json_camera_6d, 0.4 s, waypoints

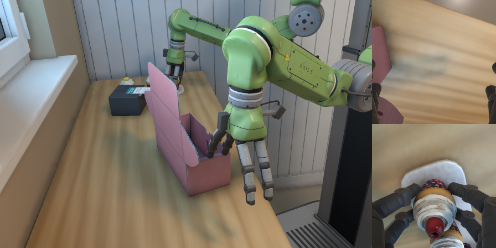R -52 -173 1396, -11 86 50, -23 46 -85, 35, tips 18 -25 146, 18 26 146, -18 28 146, -18 -26 146. L 100 97 667, -3 90 43, 37 41 -83, 126, tips 18 83 143, 18 -83 143, -18 -82 143, -18 82 143. Base. Camera 1326, -6 -88 -46
{"right": {"position": [-0.052, -0.173, 1.396], "rotation": [0.967, 0.208, -0.150, -0.232, 0.464, -0.855], "gripper": 0.035, "thumb": [0.018, -0.025, 0.146], "index": [0.018, 0.026, 0.146], "middle": [-0.018, 0.028, 0.146], "ring": [-0.018, -0.026, 0.146]}, "left": {"position": [0.100, 0.097, 0.667], "rotation": [0.927, -0.132, 0.350, 0.372, 0.409, -0.833], "gripper": 0.126, "thumb": [0.018, 0.083, 0.143], "index": [0.018, -0.083, 0.143], "middle": [-0.018, -0.082, 0.143], "ring": [-0.018, 0.082, 0.143]}, "base": [0.000, 0.000, 0.000]}

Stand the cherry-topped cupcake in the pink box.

{"right": {"position": [-0.056, -0.224, 1.369], "rotation": [0.967, 0.204, -0.151, -0.232, 0.465, -0.854], "gripper": 0.020, "thumb": [0.018, -0.021, 0.145], "index": [0.018, 0.021, 0.145], "middle": [-0.018, 0.022, 0.145], "ring": [-0.018, -0.020, 0.145]}, "left": {"position": [0.101, 0.097, 0.666], "rotation": [0.927, -0.132, 0.350, 0.372, 0.411, -0.832], "gripper": 0.126, "thumb": [0.018, 0.083, 0.143], "index": [0.018, -0.083, 0.143], "middle": [-0.018, -0.082, 0.143], "ring": [-0.018, 0.082, 0.143]}, "base": [0.000, 0.001, 0.000]}
